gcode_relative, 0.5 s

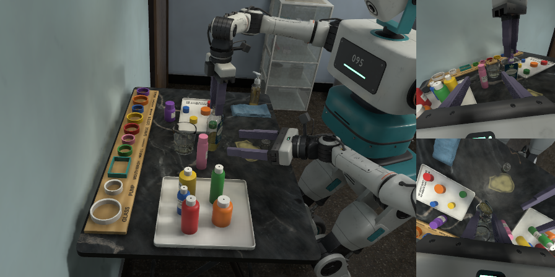R 506 -150 151, 0 0 -100, -7 100 0, 36. L 487 6 121, 75 -62 -25, -64 -77 -1, 93. Base. Camera 848 784 710, -27 -78 -56, -96 28 7

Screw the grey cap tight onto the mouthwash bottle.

T1 G91 G1 X-0.6 Y-0.3 Z11.7 A0.0 B0.0 C0.6 S35.5
